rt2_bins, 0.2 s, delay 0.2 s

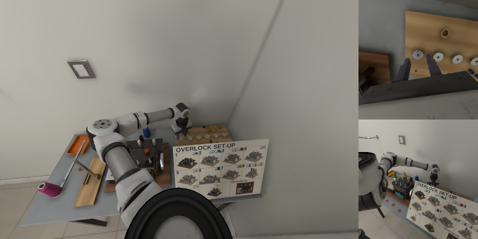R 731 -22 56, 0 0 -100, 45 -89 0, 41. Base. Camera 250 -1 714, 69 -1 -72, -1 -100 0

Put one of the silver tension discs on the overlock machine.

0 128 128 122 128 128 128 159 128 128 128
